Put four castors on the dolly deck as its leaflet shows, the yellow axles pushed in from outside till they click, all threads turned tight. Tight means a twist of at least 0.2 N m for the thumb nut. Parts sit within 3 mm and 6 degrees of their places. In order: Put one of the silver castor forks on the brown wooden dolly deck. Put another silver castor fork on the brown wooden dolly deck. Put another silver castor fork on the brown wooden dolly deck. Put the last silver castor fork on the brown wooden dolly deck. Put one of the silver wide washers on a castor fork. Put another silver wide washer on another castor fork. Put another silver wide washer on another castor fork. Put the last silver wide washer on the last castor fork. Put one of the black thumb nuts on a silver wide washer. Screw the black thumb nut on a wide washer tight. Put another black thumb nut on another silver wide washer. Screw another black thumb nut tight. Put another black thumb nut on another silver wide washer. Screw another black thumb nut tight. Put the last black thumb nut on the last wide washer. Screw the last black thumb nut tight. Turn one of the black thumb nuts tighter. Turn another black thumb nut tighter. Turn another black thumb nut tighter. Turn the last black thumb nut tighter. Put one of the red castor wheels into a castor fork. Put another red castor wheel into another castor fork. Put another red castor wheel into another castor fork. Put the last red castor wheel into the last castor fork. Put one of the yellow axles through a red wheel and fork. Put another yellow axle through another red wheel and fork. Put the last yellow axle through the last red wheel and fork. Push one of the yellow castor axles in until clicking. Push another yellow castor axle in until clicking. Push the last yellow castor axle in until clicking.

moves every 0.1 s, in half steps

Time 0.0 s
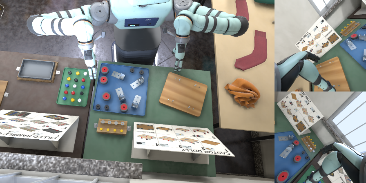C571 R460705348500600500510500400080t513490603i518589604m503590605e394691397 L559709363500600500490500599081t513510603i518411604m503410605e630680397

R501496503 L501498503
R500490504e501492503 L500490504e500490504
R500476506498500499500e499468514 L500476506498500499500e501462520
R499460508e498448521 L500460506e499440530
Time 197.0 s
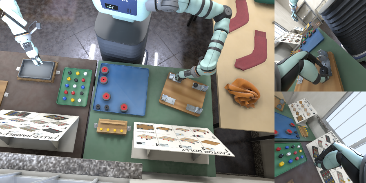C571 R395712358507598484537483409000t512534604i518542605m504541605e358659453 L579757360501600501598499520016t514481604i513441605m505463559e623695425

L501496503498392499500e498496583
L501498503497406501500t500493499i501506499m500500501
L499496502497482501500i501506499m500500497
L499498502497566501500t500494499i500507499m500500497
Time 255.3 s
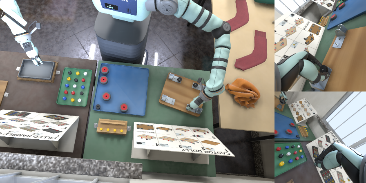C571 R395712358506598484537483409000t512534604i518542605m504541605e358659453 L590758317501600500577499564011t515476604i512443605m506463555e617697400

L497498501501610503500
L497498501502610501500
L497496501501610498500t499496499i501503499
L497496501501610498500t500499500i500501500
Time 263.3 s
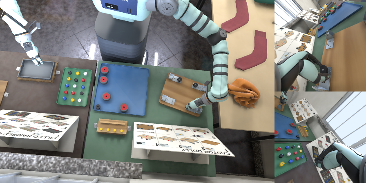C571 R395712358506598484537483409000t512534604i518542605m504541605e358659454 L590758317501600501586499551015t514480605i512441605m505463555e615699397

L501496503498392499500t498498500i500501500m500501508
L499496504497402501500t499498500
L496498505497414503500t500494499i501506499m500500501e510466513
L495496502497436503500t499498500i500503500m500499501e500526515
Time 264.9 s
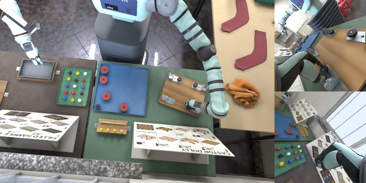C571 R395713358506599484537483409000t512534604i518542605m504541605e358658454 L590758317499600500590500456013t515478605i513441605m505463557e599702374

L500496504503406499500
L502496505501394498500i500500499
L500496504498392499500
L499498502497390501500i500501500
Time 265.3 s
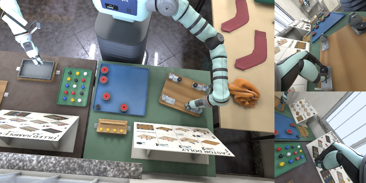C571 R395712358506598484537483409000t512534604i518542605m504541605e358658454 L590758317501600501595499530014t514478604i513441604m506463557e612702392

L500498500497390501500t500501500m500500501
L499498502498392499500t499501500i500498501m500500505
L499496504497400501500i500504500
L496496505499410504500t499496499i500503499e511462511
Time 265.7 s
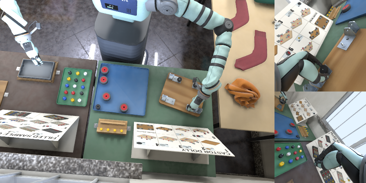C571 R395712358506598484537483409000t512534604i518542605m504541605e358659454 L590758317501600501543498590015t514479604i513441605m506464561e620690403

L495496502497434501500t500492499i501506499m500500498e500526517
L499498502498500499500t499500500i500501500m499500500e497532512
L504496501500562500500t500497499i500504499e495514496
L503496499500588500500t501495499i501507499m500500498
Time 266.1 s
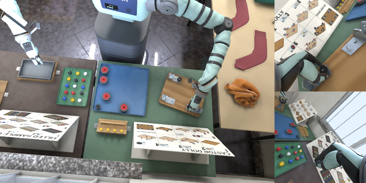C571 R395712358506598484537483409000t512534604i518542605m504541605e358659453 L590758317500600501539499592012t513478604i513442605m505464561e620693405

L500496500497594501500t501496499i501505499m500500498
L499496502497596501500t500499500i501501500m500500499
L497496501499586502500t499501500i500499500m500500501
L497496501500550500500t499502500i500498500
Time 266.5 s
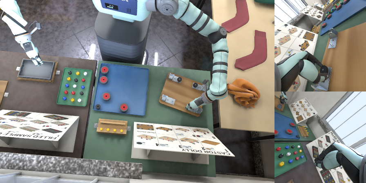C571 R395712358506598484537483409000t512534604i518542605m504541605e358659453 L590758317500600500589501546013t514478604i513442605m505464560e614702396

L499496504500516500500m500500501
L499496504
hold
L499492502t500503500i500497500
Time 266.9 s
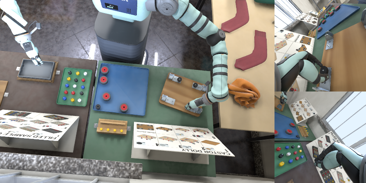C571 R395712358506598484537483409000t512534604i518542605m504541605e358658454 L590758317499600500592501539015t513480604i513440605m505464561e613702395

L493470502501498498500t500506500i500495500m500500501
L478448500501494498500
L450448502500486500500
L421462503500480500500m500500501
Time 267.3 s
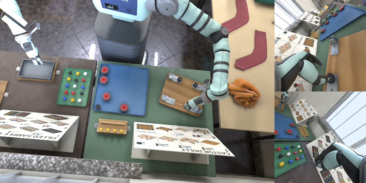C571 R395712358506598484537483409000t512534604i518542605m504541605e358658454 L584749317500600500590500544023t513485604i513436605m505464562e615697396

L402478502500476500500
L392490501499474502500
L390496500499474502500
L390496500499474502500
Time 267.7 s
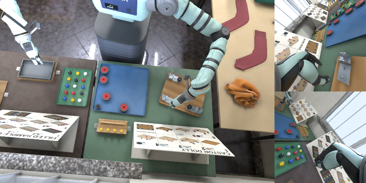C571 R395713358506598484537483409000t512534604i518542605m504541605e358659453 L561747317501600501580499561024t513486604i513435605m505464562e614695393

L390496500499474502500
L390496502499476502500e464538456
L390496502499476502500e453548451
L390496500497474501500e443550448
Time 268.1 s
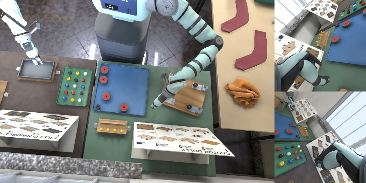C571 R395713358506598484537483409000t512534604i518542605m504541605e358659454 L537747317500600501566499575024t513486604i513435605m505464562e607702383

L390496500497474501500e431548445
L392496503499474502500e421548445
L392496501500474500500
L392496501500474500500
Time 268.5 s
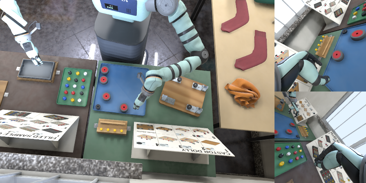C571 R395713358506598484537483409000t512534604i518542605m504541605e358658454 L513747317500600501550499587024t513486604i513435605m505464562e590712371

L392496501499474502500
L392496501497474501500
L392496503498474499500
L393498503500474500500
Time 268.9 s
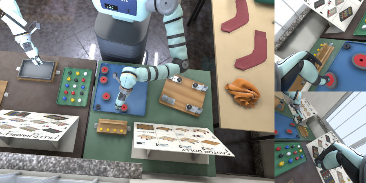C571 R394713358506598484537483409000t512534604i518542605m504541605e358658454 L488747316500600500531500595024t513486604i513435605m505464562e565718362

L396502502499474502500
L400506502499476502500
L416518501500478500500
L433530502500482500500
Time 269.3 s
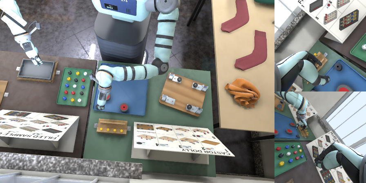C571 R394713358506598484537483409000t512534604i518542605m504541605e358658454 L466749317501600501513499599024t513486604i513435605m505464562e540719361

L456532502499490502500
L476528501499496502500
L491516501
L500504500
